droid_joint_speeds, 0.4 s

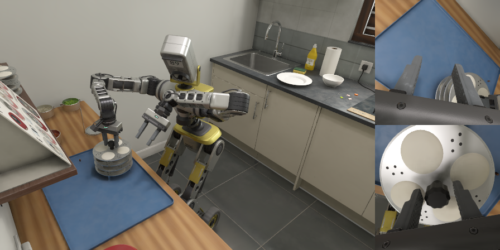R joints 104 30 -95 94 -78 92 43, 456 -108 157, 0 0 -100, 35 -94 0, 46. L joints 136 40 -110 129 75 -70 -69, 443 103 271, 74 -9 -67, 17 -94 31, 46. Torso joints 294. Base. Camera 1098 818 931, -68 -51 -52, -61 79 3

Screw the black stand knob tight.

[-0.13, 0.02, 0.17, 0.01, -0.10, 0.10, -2.23, 0.58, 0.00, 0.00, 0.00, 0.00, 0.00, 0.00, 0.00, 0.58, 0.000, 0.000, 0.000, 0.000]
